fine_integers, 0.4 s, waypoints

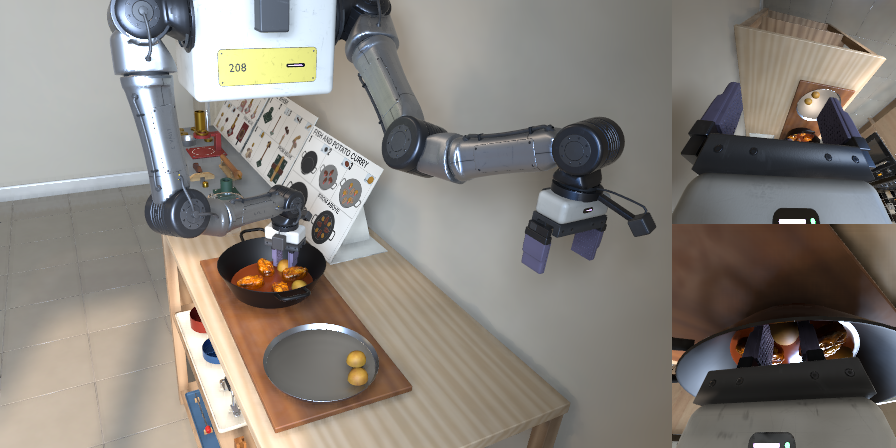R -11 78 41, 0 1 -100, 71 70 1, 32. L 665 258 387, 0 1 -100, 0 -100 -1, 94. Base. Camera 1157 -384 786, -79 41 -45, 44 90 5
-1149,7778,4145,-12153,-28966,-116,3198,66520,25836,38679,-31363,-1,-14,9400,0,0,0

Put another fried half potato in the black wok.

-1138,7658,3985,-12175,-28996,-83,4698,66525,25823,38677,-31365,-1,-15,9400,-4,2,-1
